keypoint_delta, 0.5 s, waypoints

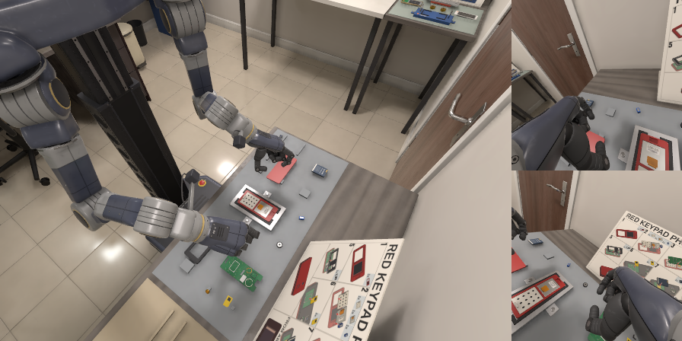R -50 628 239, 18 96 24, 96 -11 -25, 12, tips 17 28 107, 17 65 108, 6 43 75, -10 40 66, -21 39 60. L 47 636 444, 14 94 -31, -98 8 -20, 27, tips 16 -18 107, 16 -76 107, 6 -43 74, -10 -41 66, -21 -40 60. Base. Camera 736, -1 82 57, 100 2 0

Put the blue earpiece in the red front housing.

R676559604467508437460513446t500501500i500499499m500501500r500500500l500501500 L555482614459492493463485439t500500500i500500500m500500500l500500499 B500500500
